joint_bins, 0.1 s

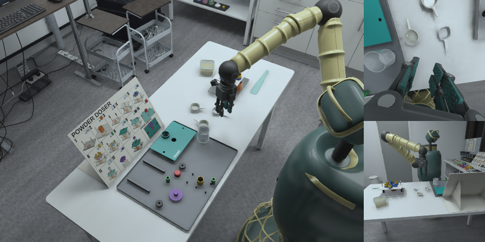R joints 149 39 47 126 -54 -69 89, 550 -141 147, 1 -1 -100, -45 -89 0, 35. Torso joints 385. Base. Camera 160 798 1185, 37 -55 -75, -84 -55 -1

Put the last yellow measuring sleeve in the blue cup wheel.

125 119 133 127 131 131 134 79 127 128 128 128
